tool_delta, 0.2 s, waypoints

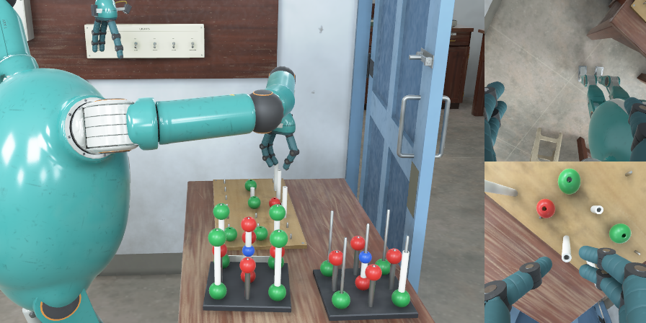R 107 546 1507, 0 100 -1, -75 0 66, 29, tips 0 -23 146, 12 23 146, -12 23 147. L -397 268 1717, 0 100 0, 61 0 -79, 126, tips 0 75 145, 12 -74 147, -12 -74 147. Base. Camera 657, 0 34 94, 100 -1 0

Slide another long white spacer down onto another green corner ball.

R500501503500500500501t500500500i500500500m500500500 L500500500 B500500500
